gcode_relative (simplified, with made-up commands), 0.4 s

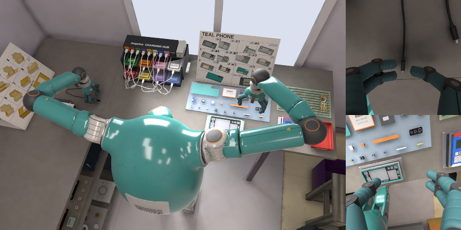R 329 -371 194, -1 0 -100, -19 -98 0, 85, tips 0 -51 146, 12 50 147, -12 50 147. L 344 505 33, -1 -2 -100, 99 -11 -1, 21, tips 0 20 130, 12 -18 130, -12 -18 130. Base. Camera -357 -240 1348, 44 18 -88, 21 -97 -9

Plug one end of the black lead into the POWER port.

T1 G91 G1 X0.0 Y0.0 Z0.0 A0.0 B0.0 C0.0 S83.9
T2 G91 G1 X-1.4 Y-5.8 Z-34.1 A0.3 B0.3 C1.0 S14.8
T2 M100 (thumb) 0.0 -4.3 -2.6
T2 M100 (index) 0.0 3.2 -1.2
T2 M100 (middle) 0.0 3.2 -1.2
